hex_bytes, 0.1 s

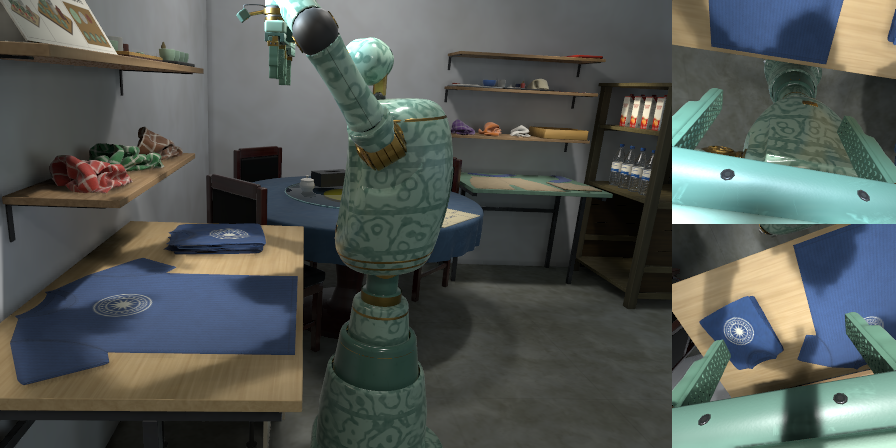R -154 -8 1597, 0 100 0, -2 0 -100, 110. L -151 -23 1341, 0 100 0, 2 0 100, 110. Base. Camera 1397, 1 26 97, 100 -5 0

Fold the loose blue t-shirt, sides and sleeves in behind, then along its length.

8008008008008008000008007FC8018008008000007F5938816
